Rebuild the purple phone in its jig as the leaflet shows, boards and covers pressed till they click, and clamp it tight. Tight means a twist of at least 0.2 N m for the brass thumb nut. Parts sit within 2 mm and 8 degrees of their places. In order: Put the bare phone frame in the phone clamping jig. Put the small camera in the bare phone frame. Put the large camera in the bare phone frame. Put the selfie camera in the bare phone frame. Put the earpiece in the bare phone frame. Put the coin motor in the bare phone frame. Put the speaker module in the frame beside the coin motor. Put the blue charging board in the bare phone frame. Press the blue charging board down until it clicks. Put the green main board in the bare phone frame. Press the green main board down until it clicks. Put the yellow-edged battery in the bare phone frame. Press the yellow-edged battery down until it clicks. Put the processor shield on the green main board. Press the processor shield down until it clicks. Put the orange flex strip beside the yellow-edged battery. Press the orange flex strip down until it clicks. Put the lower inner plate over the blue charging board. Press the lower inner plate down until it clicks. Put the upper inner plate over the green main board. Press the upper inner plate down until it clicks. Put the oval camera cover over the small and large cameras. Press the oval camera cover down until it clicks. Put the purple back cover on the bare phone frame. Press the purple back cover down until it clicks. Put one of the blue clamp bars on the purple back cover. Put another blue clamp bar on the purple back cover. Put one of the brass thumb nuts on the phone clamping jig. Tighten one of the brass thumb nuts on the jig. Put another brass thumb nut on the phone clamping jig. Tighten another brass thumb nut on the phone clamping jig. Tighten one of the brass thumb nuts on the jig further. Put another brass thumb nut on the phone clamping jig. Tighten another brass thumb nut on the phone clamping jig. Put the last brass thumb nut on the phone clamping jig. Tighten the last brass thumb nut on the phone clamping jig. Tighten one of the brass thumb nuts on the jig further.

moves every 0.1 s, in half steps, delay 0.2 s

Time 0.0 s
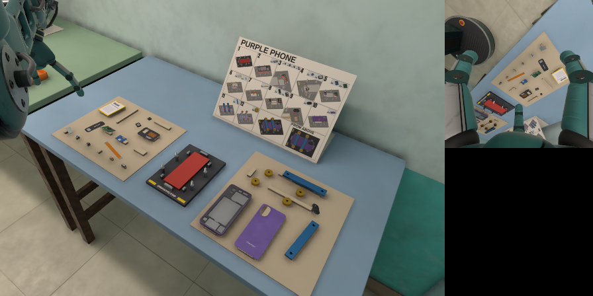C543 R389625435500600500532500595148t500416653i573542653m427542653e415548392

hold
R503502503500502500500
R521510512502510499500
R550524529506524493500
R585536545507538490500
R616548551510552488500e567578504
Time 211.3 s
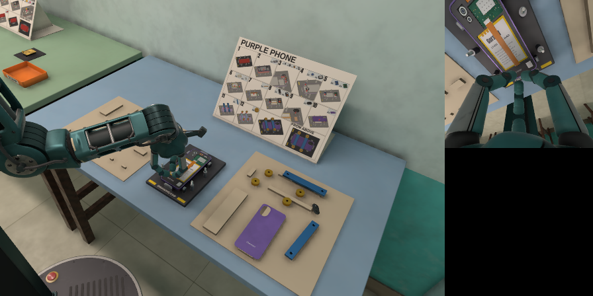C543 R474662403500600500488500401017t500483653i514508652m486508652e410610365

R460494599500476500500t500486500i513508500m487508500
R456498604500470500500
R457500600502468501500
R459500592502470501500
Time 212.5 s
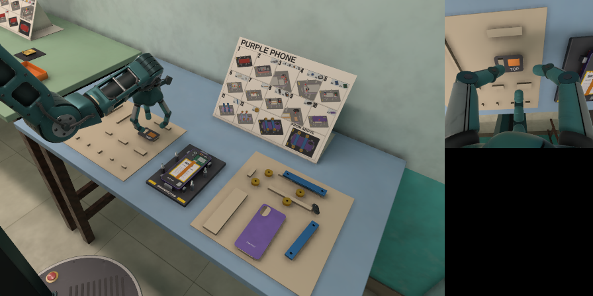C543 R452661455500600500539499408056t500464653i532518652m468518652e418604387

R495518511
R499510504
R500502500500500500500
hold
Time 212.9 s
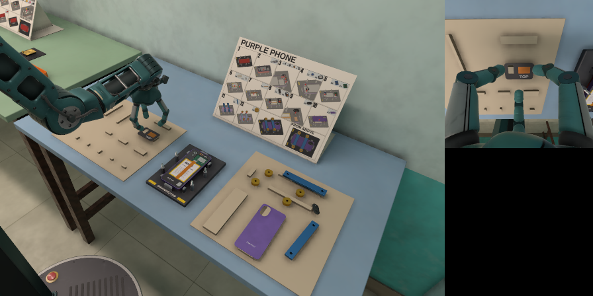C543 R450665459500600500542500409056t500464653i532518652m468518652e418603389

R500500500
R500512500
R502532499500498500500
R501542498
R501536498
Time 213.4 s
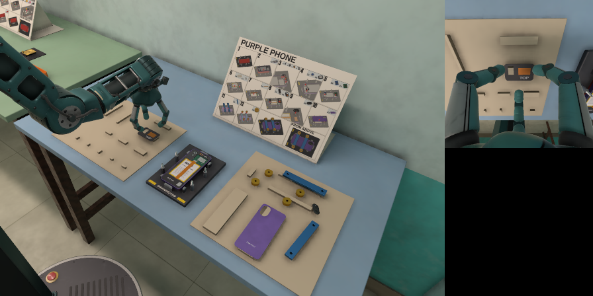C543 R450668459500600500543500410056t500464653i532518652m468518652e419603390

R500522500
R500512500
R500506500
hold
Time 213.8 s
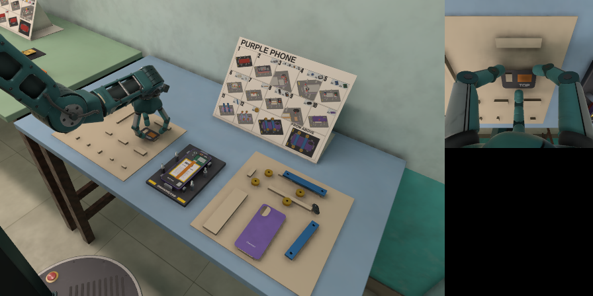C543 R450673459500600500543500410056t500464653i532518652m468518652e419602391

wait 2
Rt500506500i496498500m504498500
hold
Rt500506500i496498500m504498500
Rt500504500i496498500m504498500
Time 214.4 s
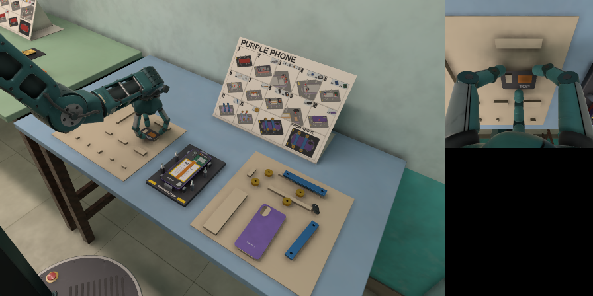C543 R450673459500600500543500410050t500468653i529517652m471517652e419602391

Rt500501500i499499500m501499500
Rt500504499i496497499m504498499
Rt500504498i495497498m505497498
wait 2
Rt500504499
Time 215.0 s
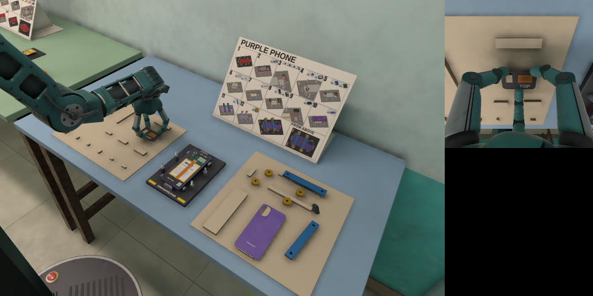C543 R450673459500600500543500410046t500471652i527516652m472516652e419602391

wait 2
R503476497
R513452491
R544446471
R575458446
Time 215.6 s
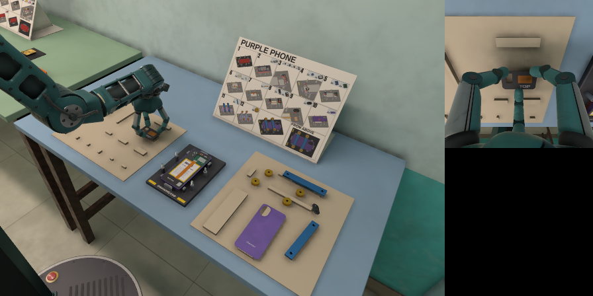C543 R451669458500600500543500410045t500471652i527515652m471516652e419603389

R594478433
R601494429
R603502429
R601502431
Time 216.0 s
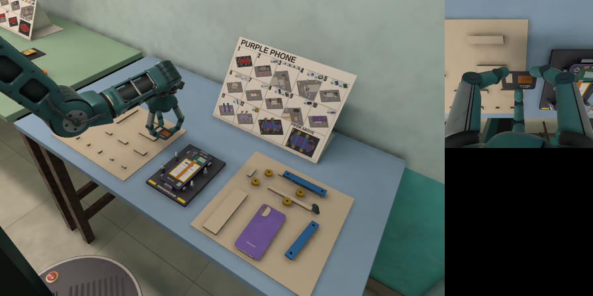C543 R469663445500600500543500410045t500471652i527515652m471516652e427602386

R591502436498502499500
R578500443
R560500457
R542500470
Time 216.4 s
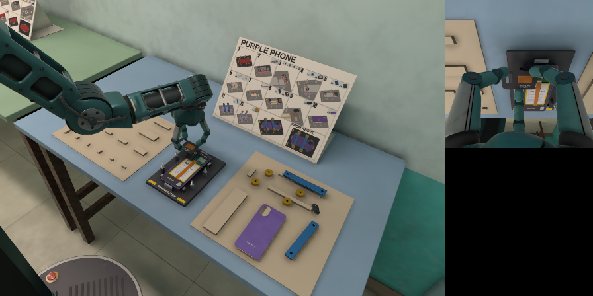C543 R488663432500600500542500409045t500471652i527515652m471516652e439596384

R521500485
hold
hold
hold
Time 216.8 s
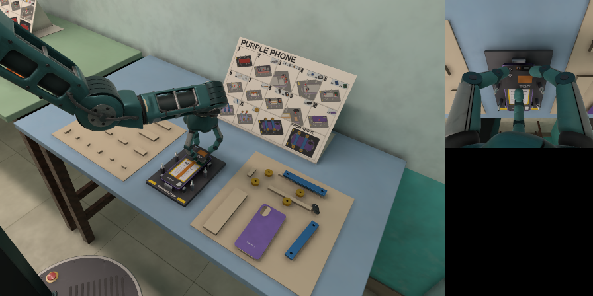C543 R494663428500600500542500409045t500471652i527515652m471516652e444594383

hold
R499510502499498502500
R501518504
R501520504498498501500
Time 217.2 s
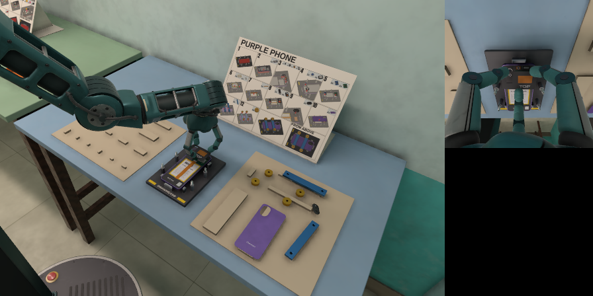C543 R494664428500600499543500410045t500471652i527515652m471516652e444593384

R500520500
R500516500
R500508500t500503499
Rt500501499i498499499m504498499
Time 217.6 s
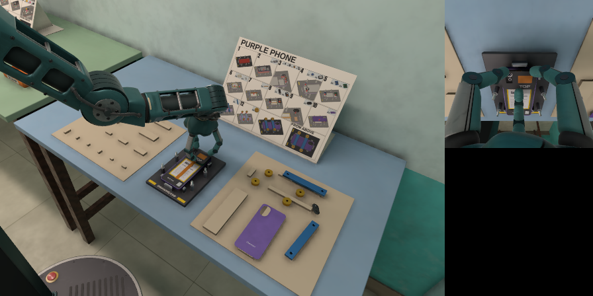C543 R494668429499600498543499410045t500471652i527515652m471516652e446591385

Rt500496500i501501500m500500499
Rt500494500i504502500m498501500
Rt500493501
Ri504502501m497502501
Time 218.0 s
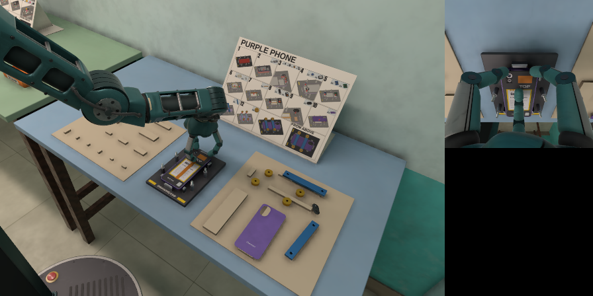C543 R494669429499600498543499410048t500468652i528516652m471517652e446591385

Rt500498500m498501500
hold
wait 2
R500494500
R500490500t500502500i497498499m502499500
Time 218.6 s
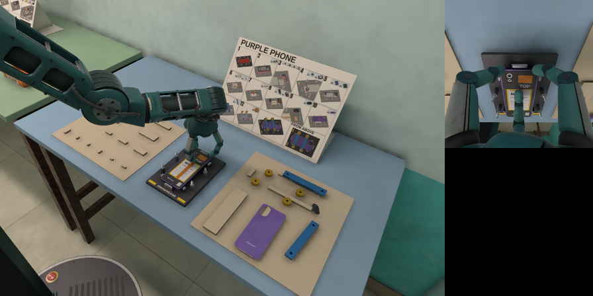C543 R494669429499600498543499410056t500464652i531518653m469518652e446591385

R501492498t500508500i492495499m507496500
R499496496t500512500i489494500m510494500
R499500496502500501500t500512500i490494500m510494500
R499502496t500512500i490494500m510494500
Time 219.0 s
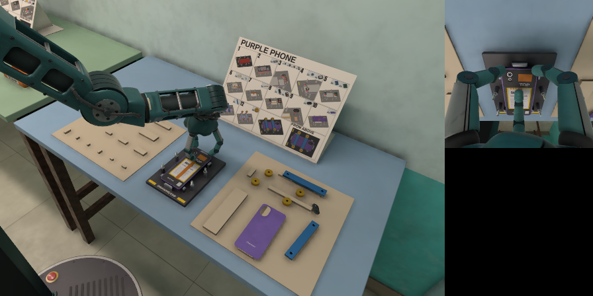C543 R494667428499600498543499410046t500469652i527515652m472516652e445592385

R499500496t500511500i490494500m510494500
R499500496t500502499i497498499m503498499
R499500496t500504498i494496497m506497497
R499500496501500498500t500502500i498499500m503498500
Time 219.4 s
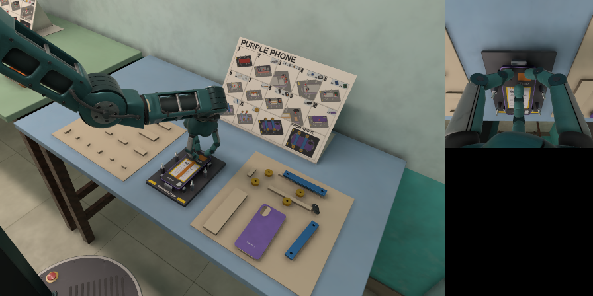C543 R494667428499600499543500410018t500483652i515509653m484509652e445593384

R499500496t500503500i497498500m503498500
R499502496t500503499i496498499m503498499
R501500496t500500501i500500501m500500501
R499500496t500501500i499499500m501499500
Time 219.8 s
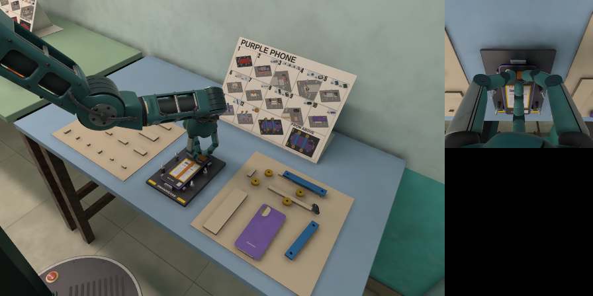C543 R494667427500600500543500410012t500485652i512507652m487507652e444593383

R499500496t500502500i497498499m503498499
Rt500500501i501501501m500500501
R499504498t500499501i502501501
R499510498
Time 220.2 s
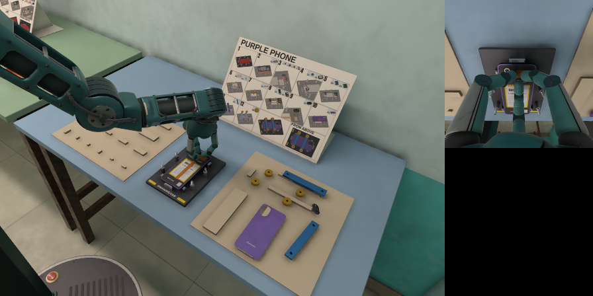C543 R494667426500600500543500410007t500487652i510506651m489506651e444594383

R500514500
R502514501
R500520500
R500524500500500500500
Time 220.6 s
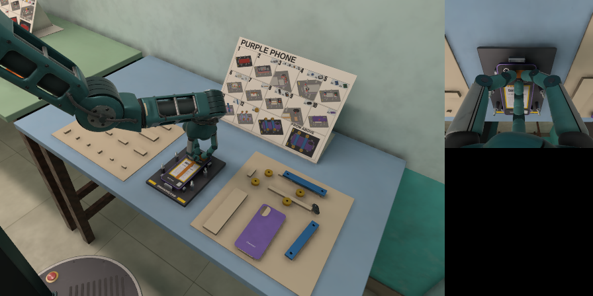C543 R494668426500600500543500410011t500486652i512507652m488507652e444593383

hold
R502520501t500497501i503502501m498501501
R502506501t500496501i504502501m497502501
R502488501
